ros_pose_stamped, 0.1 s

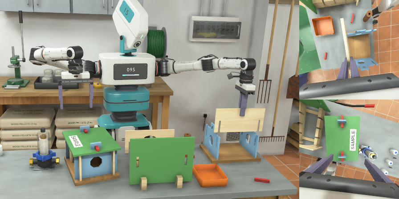R 419 -336 1111, 0 0 -100, 0 -100 0, 128. L 573 494 1072, -1 -1 -100, -99 12 0, 8. Base. Camera 1951 -442 1592, -92 29 -28, 29 96 4
right_pose: {position: {x: 0.4189, y: -0.3355, z: 1.1110}, orientation: {x: -1.000, y: 0.001, z: 0.000, w: 0.000}}
right_gripper: {position: 0.1280}
left_pose: {position: {x: 0.5726, y: 0.4937, z: 1.0719}, orientation: {x: 0.663, y: -0.748, z: 0.001, w: 0.004}}
left_gripper: {position: 0.0085}
base: {forward: 0.0000, left: 0.0000, turn_left: 0.000}

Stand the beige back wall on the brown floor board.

right_pose: {position: {x: 0.4191, y: -0.3355, z: 1.1109}, orientation: {x: -1.000, y: 0.001, z: 0.000, w: 0.000}}
left_pose: {position: {x: 0.5764, y: 0.4932, z: 1.0533}, orientation: {x: 0.664, y: -0.748, z: 0.001, w: 0.003}}
left_gripper: {position: 0.0000}
base: {forward: -0.0001, left: 0.0000, turn_left: 0.000}
